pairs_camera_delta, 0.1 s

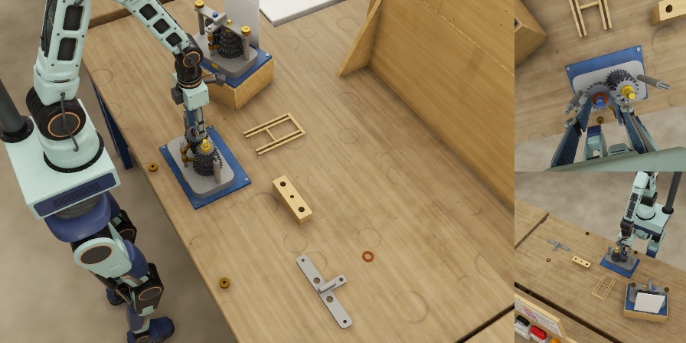R -177 -130 1495, -1 59 81, 50 70 -50, 44. Base. Camera 1301, 0 -58 -81

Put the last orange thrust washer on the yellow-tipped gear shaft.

position x=+0 y=-15 z=-20 rotation rx=+0.0 ry=+0.1 rz=-0.1
